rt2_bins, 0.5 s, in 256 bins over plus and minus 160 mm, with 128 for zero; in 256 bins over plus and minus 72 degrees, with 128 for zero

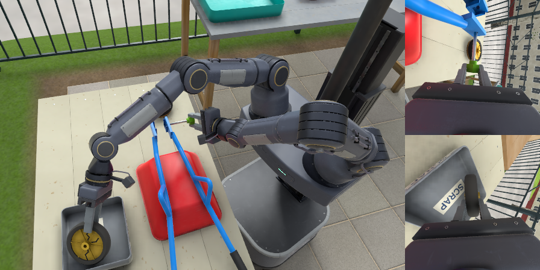R 795 -88 814, 51 48 -71, 52 48 71, 27. L 354 -242 836, 16 -87 -46, -15 -48 86, 26. Base. Camera 787 340 1652, -40 -48 -78, -81 58 6

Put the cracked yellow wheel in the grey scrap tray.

0 128 128 128 128 128 128 162 128 128 128 128 128 128 255 128 128 128
